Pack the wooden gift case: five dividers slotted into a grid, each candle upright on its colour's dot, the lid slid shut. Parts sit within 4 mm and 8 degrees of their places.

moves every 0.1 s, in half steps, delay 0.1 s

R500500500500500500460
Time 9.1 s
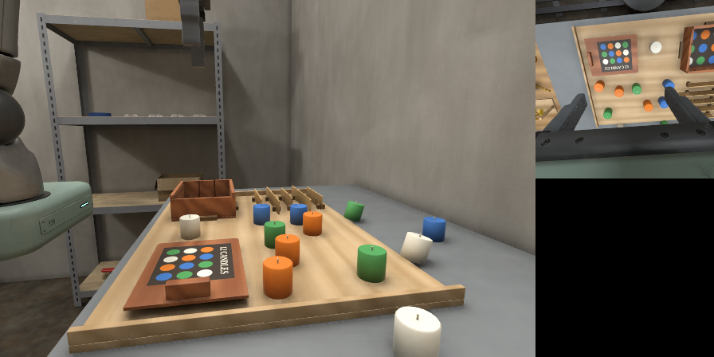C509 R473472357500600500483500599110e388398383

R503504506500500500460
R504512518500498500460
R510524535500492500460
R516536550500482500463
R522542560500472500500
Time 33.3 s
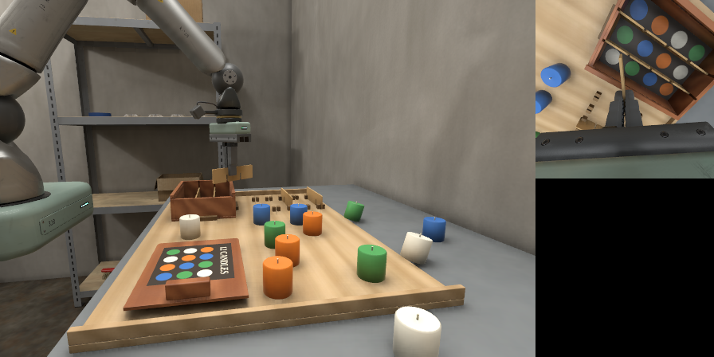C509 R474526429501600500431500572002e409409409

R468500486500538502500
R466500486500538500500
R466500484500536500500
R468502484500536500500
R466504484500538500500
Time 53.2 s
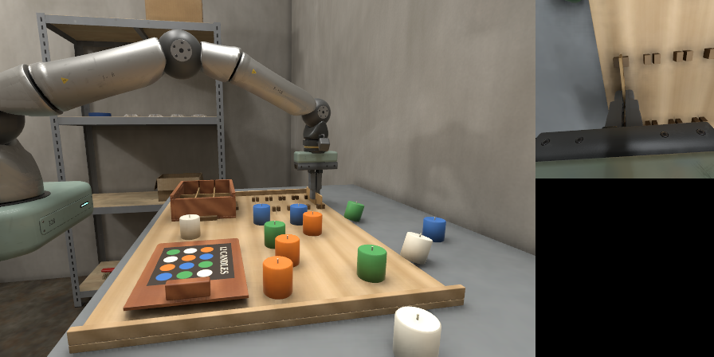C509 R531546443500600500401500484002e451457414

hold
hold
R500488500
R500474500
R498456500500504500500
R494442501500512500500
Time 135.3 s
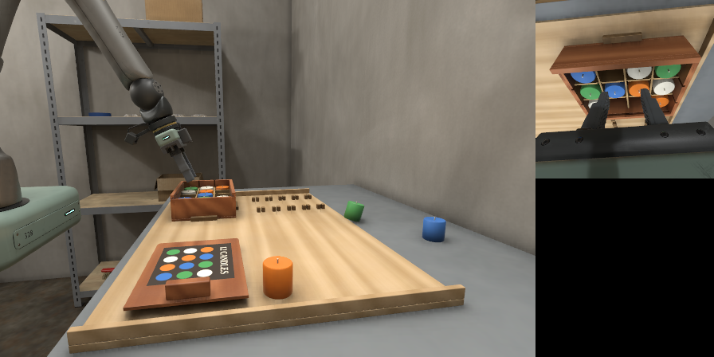C509 R451529429540592506483501599043e381402401

R549500409497500510500e546494450
R549502409497500510500e542500462
R549504411498500512500e542502462
R549502409498500512500e545504458
R549502407498500512500
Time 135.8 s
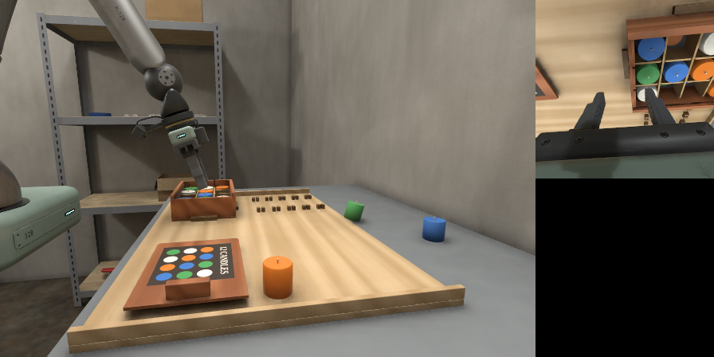C509 R464529405529595504483501599055e394400387

R551502407497500510500
R551504407497500510500
R551504407498500512500
R551502405498500512500
R551502407498500512500
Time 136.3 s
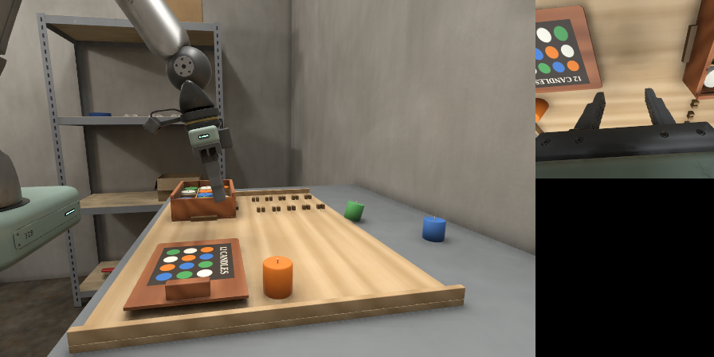C509 R477530379518598503483500599055e406403376

R549502407498500512500
R551502407497500510500
R551502407497500510500
R551502407498502512500
R549504409498502512500
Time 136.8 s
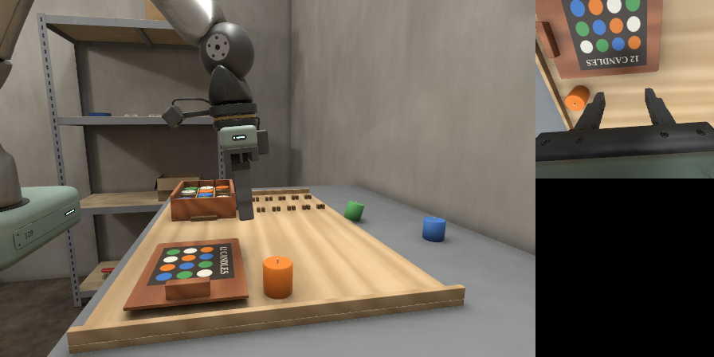C509 R491530353507600501483500599055e420410366

R546512416499500508500
R543518424499500506500
R530522448
R515522474
R505514491
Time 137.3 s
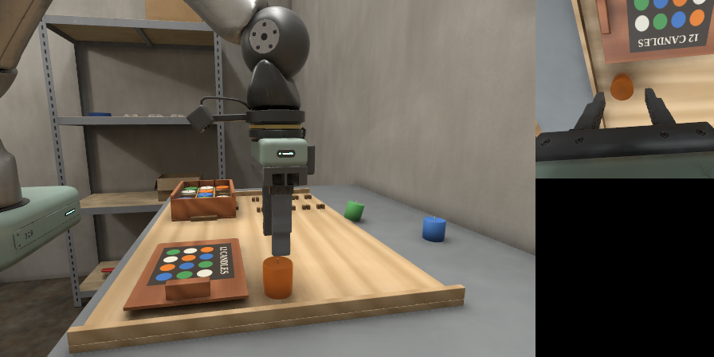C509 R501534334500600500483500599055e433420357

hold
hold
hold
R500510500
R500520500
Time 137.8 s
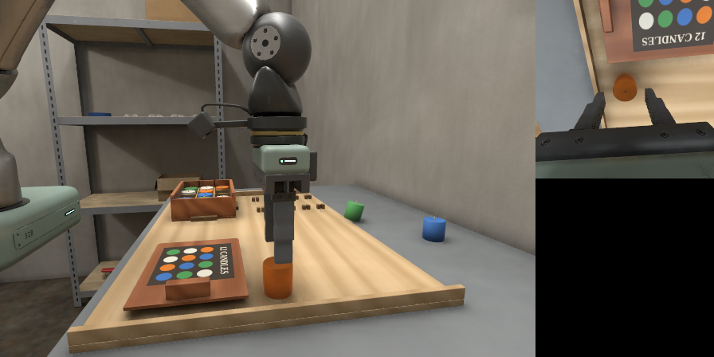C509 R502536333500600500484500599055e434421357

R500524502
R498522502
hold
R500504500
hold
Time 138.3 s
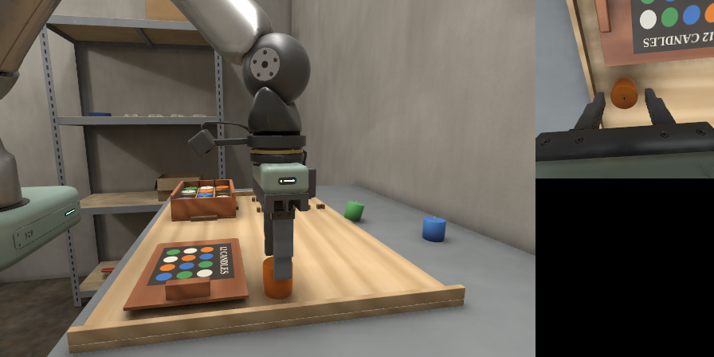C509 R501541334500600500484500599055e436423356

R500500500500500500460
R500500500500500500460
R500500500500500500462
hold
R500492500
R500480500
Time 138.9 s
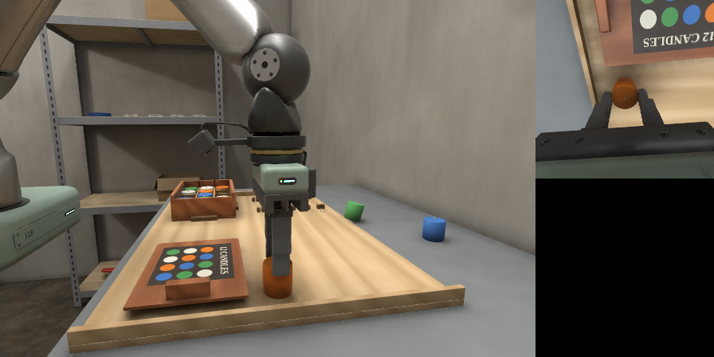C509 R501541334500600500484500599036e436423356

R498458502
R493434509
R483426528
R468436552
R455456572
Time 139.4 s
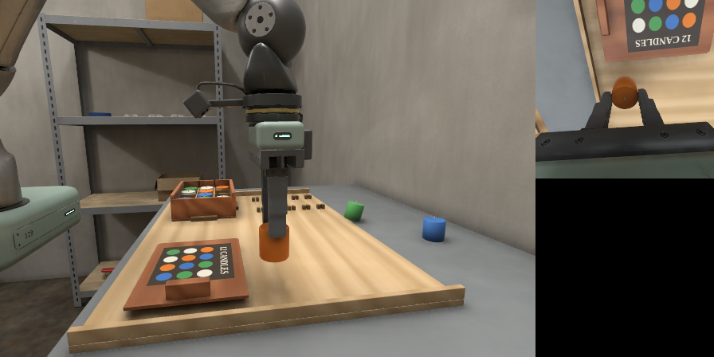C509 R500528336501600500484500599036e429417359

R448474585
R447488589
R445496592
R445500592
R445500592
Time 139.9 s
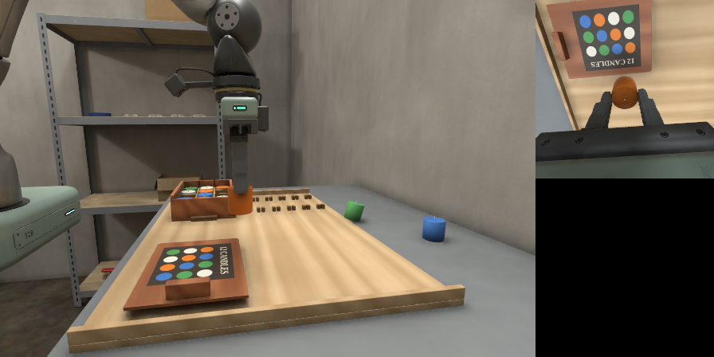C509 R486521359501600500484500599036e415407368

R445500592
R443500592
R445500592
R445500592
R445500590
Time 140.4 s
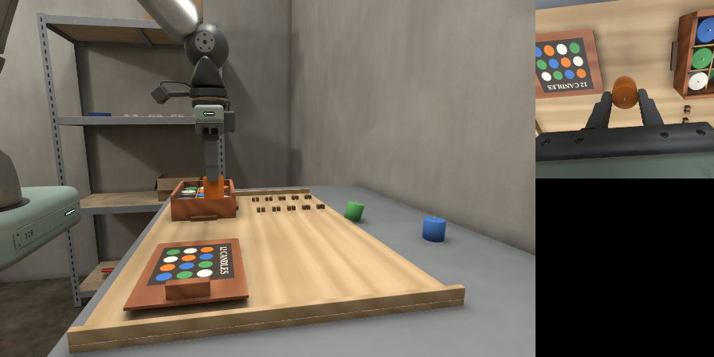C509 R471521385501600500484500599036e404402376

R445500590
R445500592
R445500592
R447502589
R450506583
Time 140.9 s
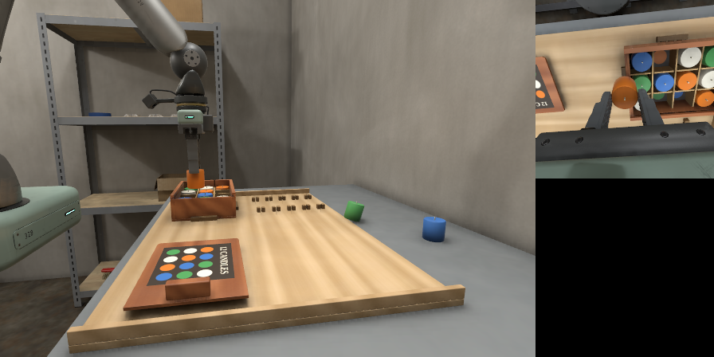C509 R456521410501600500484500599036e397400382

R460508566
R475512541
R489512522
R495506507
R498500500
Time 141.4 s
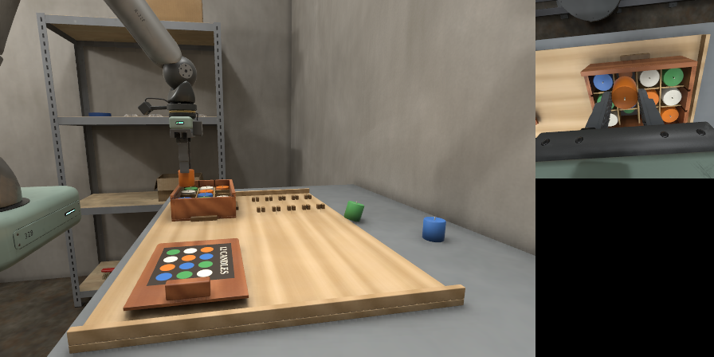C509 R447524426500600500484500599036e396401387

hold
hold
R502502500
R502506500
R502516500498500500500
R500528500
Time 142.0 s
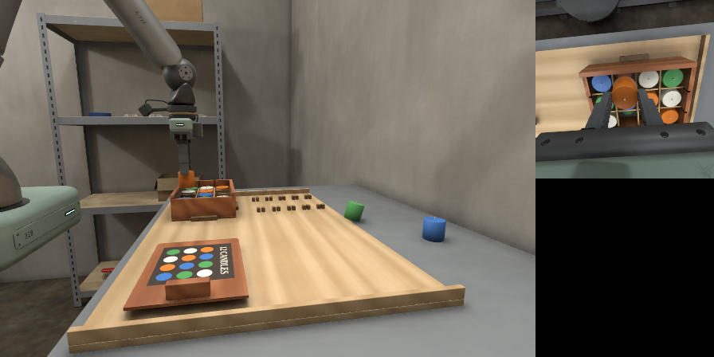C509 R447525426500600500484500599036e396401387

R500544500
R500556498
R500550500
R500534500
R498516500
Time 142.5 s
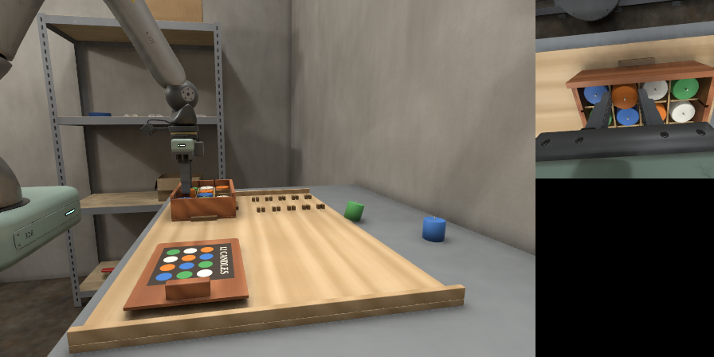C509 R447537426500600499484501599036e404405393

hold
R500500500
hold
R500500500
hold
R500500500500500500510
R500500500500500500507
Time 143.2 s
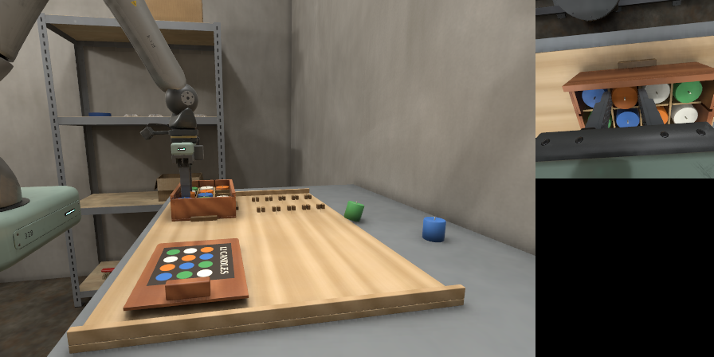C509 R447538426500600499484501599041e405406394

hold
hold
R500492500
R500480500
R506470497
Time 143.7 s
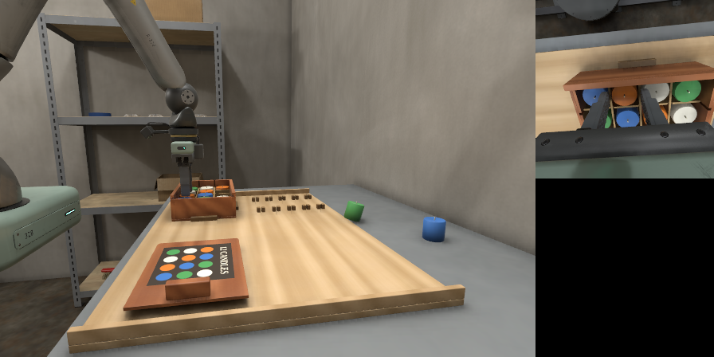C509 R447537426500600499484501599043e405406393

R515466494
R537470489502500498500
R566478480501500494500
R587488473501500492512
R599496469501502490500
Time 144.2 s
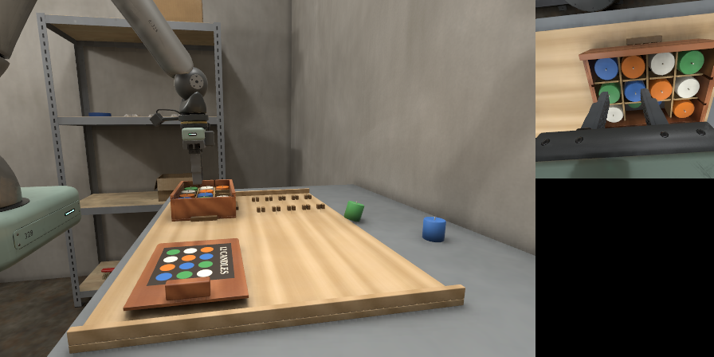C509 R458529422503600500483501599043e403404389

R603500469502502488500
R603502469502502486500
R603502469502502486500
R603500469500502486500
R603500469500504486500
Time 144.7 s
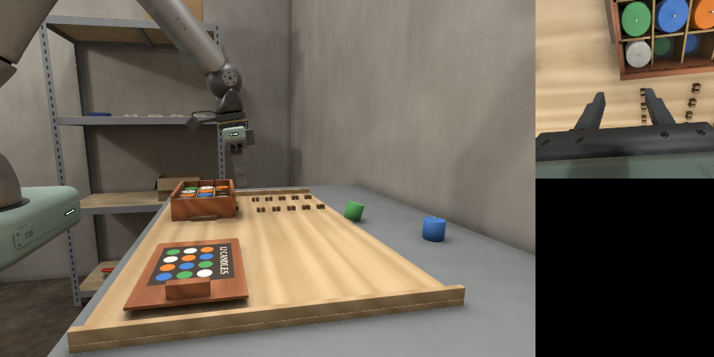C509 R486529413515599502485501599055e415409388

R601500469502502486500
R601500469502502486500
R603500469502502486500
R603500469502502486500
R601500467502502486500
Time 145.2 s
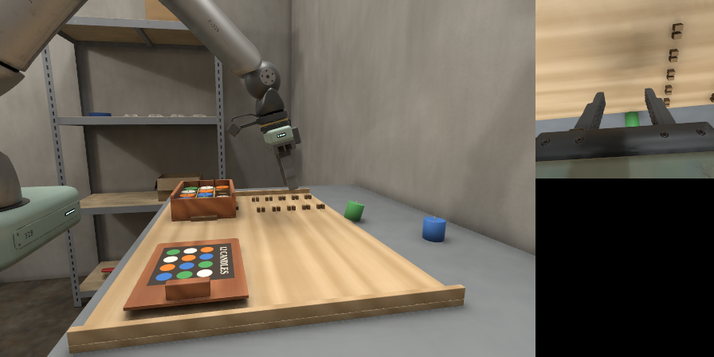C509 R514530404527596502488501599055e427417386

R601500469502502486500
R601500469502502486500
R601500469502502486500
R601498469502502486500
R603498469502502486500
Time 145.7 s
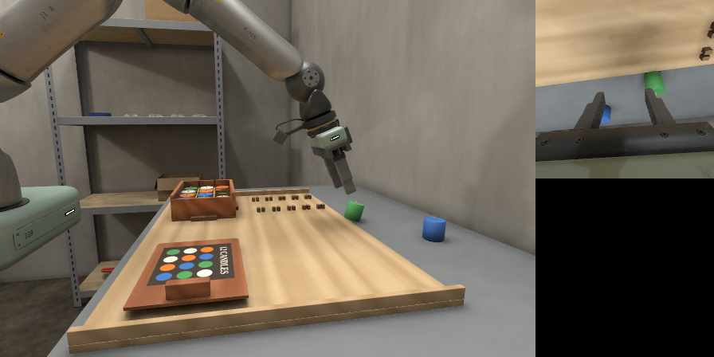C509 R542529395539592503490501599055e441429381

R603500469502504486500
R601502471502502486500
R601504471502502486500
R595512472502502488500
R586526475501502492500
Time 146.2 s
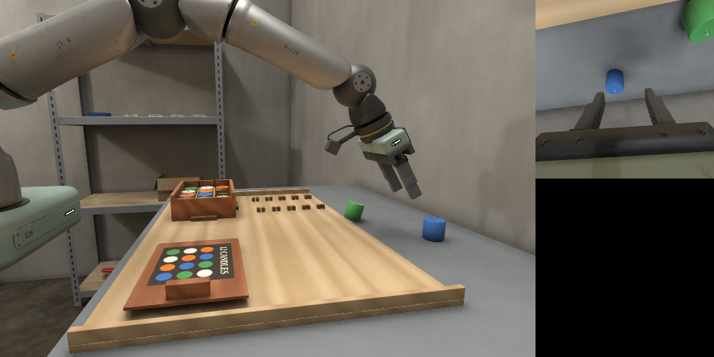C509 R570530386550586504492500600055e454447376

R560532482
R531532492499500496500
R512520498
R504510499
hold
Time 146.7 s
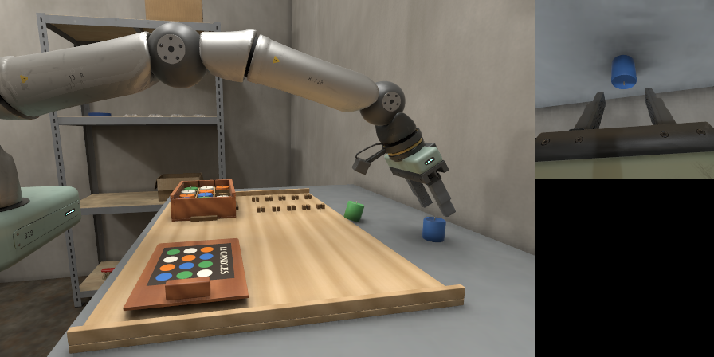C509 R581537383553585504493500600055e462468374

hold
R498500502
hold
hold
R500510500
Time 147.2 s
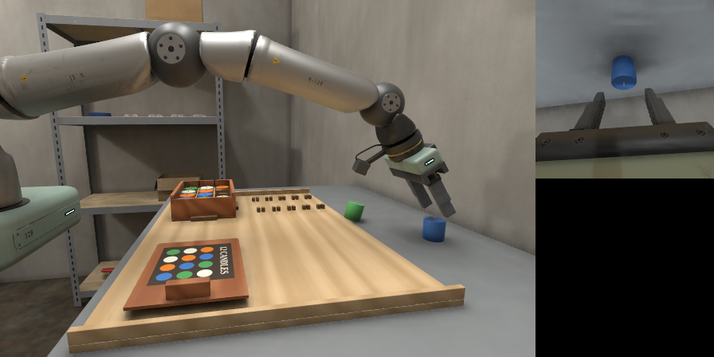C509 R581537383553585504493500600055e462468374

R500520500
R500524502
R500522502
hold
R500504500
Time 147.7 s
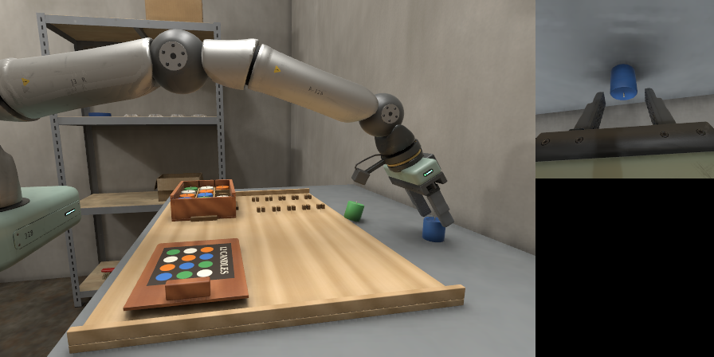C509 R581542383553585504493500600055e462470374

R498500500502500500460
R500500500502500500460
R500500500500500500460
R500500500500500500490
R500498500500500500490
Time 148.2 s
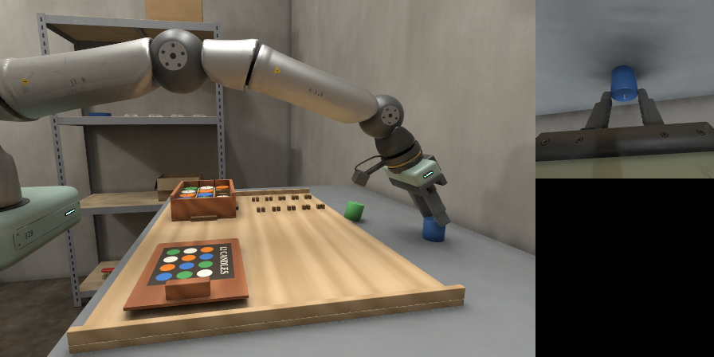C509 R581542383553585504493500600037e462470374

R500486500500500500490
R498470500
R496444502
R491426505
R470422516
